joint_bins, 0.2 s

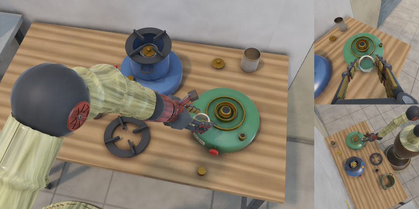R joints 10 -3 56 100 -107 20 -44, 568 -186 170, 45 -41 -79, -68 -73 0, 55. Torso joints 245. Camera 54 -287 1151, 45 22 -86, 37 -93 -5

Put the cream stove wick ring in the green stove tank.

137 154 109 116 143 128 112 88 128
